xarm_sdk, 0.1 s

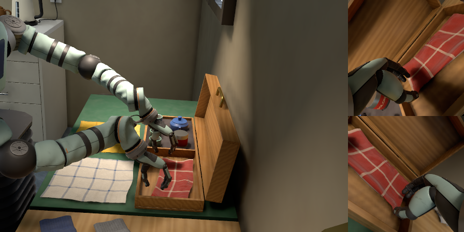R 627 -171 838, 5 0 -100, 99 -10 5, 33, tips 13 16 104, 18 62 105, 3 62 105. L 647 32 841, 4 0 -100, -99 10 -4, 33, tips 13 -16 104, 18 -63 105, 3 -62 105. Base. Camera 630 -1145 1483, 3 92 -40, 100 0 8
right.set_servo_cartesian([627.2, -171.1, 838.3, 177.4, -0.1, 84.3])
right.set_gripper_position(350)
right.move_thumb(12.6, 16.4, 104.2)
right.move_index(17.5, 62.2, 105.1)
right.move_middle(3.2, 62.1, 105.3)
left.set_servo_cartesian([647.2, 31.9, 841.1, -177.6, 0.1, -95.5])
left.set_gripper_position(352)
left.move_thumb(12.5, -16.4, 104.4)
left.move_index(17.8, -62.5, 105.2)
left.move_middle(3.2, -62.2, 105.2)
base.move(0.0, 0.0, 0.0)

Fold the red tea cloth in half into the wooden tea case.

right.set_servo_cartesian([627.7, -170.4, 817.4, 177.1, -0.1, 84.3])
right.set_gripper_position(352)
right.move_thumb(12.5, 17.0, 104.7)
right.move_index(17.5, 63.1, 105.4)
right.move_middle(3.2, 62.3, 105.4)
left.set_servo_cartesian([647.7, 31.4, 818.3, -177.4, 0.1, -95.5])
left.set_gripper_position(356)
left.move_thumb(12.7, -16.3, 104.4)
left.move_index(17.7, -63.0, 105.3)
left.move_middle(3.2, -62.3, 105.3)
